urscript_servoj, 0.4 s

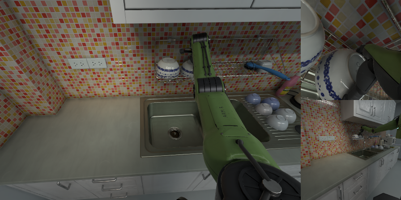R joints 71 39 38 -75 -1, 623 -622 312, -13 -17 -98, 80 -60 0, 96, tips 15 -20 118, 21 123 112, 4 122 115, -13 115 116. Torso joints 771. Base. Head -29 43. Camera 123 -40 702, 64 -35 -68, -48 -88 0
servoj([1.2374, 0.6831, 0.6588, -1.3154, -0.0164])
rq_move(0)
set_thumb([0.015, -0.020, 0.118])
set_index([0.021, 0.123, 0.112])
set_middle([0.004, 0.122, 0.115])
set_ring([-0.013, 0.115, 0.116])
set_torso([0.771])
set_base([0.000, 0.000, 0.0000])
set_head([-0.4996, 0.7501])

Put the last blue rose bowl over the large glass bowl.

servoj([1.2385, 0.6856, 0.6732, -1.3300, -0.0170])
set_thumb([0.015, -0.022, 0.116])
set_index([0.021, 0.125, 0.111])
set_middle([0.004, 0.123, 0.113])
set_ring([-0.013, 0.117, 0.115])
set_base([0.000, 0.000, 0.0004])
